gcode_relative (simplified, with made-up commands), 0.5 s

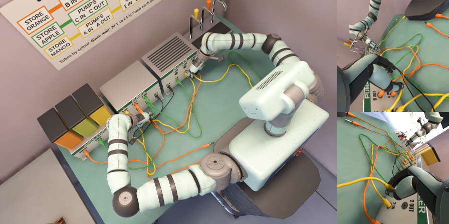R 504 -56 115, 11 1 -99, -1 100 1, 10, tips 12 29 104, 18 50 105, 4 52 105. L 452 293 149, 12 0 -99, 1 100 0, 39, tips 13 -13 104, 17 -65 106, 4 -65 106. Base. Camera 49 362 1104, 36 -17 -92, -64 -76 -10

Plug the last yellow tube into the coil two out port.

T1 G91 G1 X10.7 Y0.7 Z-0.4 A-0.1 B0.0 C-0.6 S0.0
T2 G91 G1 X0.0 Y0.0 Z0.0 A0.0 B0.0 C0.0 S39.1
